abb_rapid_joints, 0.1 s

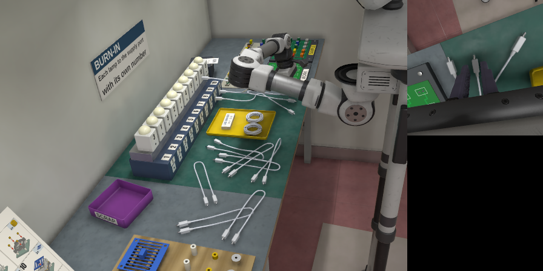R joints -4 105 94 109 67 81 -96, 501 -360 47, -18 2 -98, 9 100 1, 20. Torso joints 561. Base. Camera 210 1192 926, 35 -75 -56, -93 -34 -13
MoveAbsJ [-4.2,104.7,94.0,108.9,66.6,80.7,-96.2], vmax, fine, tool0;
g_MoveTo 19.8;
Set_torso [561.3];
Set_base [0.0,0.0,0.0];

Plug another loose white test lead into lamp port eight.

MoveAbsJ [-3.4,103.2,96.1,108.4,69.0,79.7,-93.7], vmax, fine, tool0;
Set_base [0.2,-0.1,0.0];
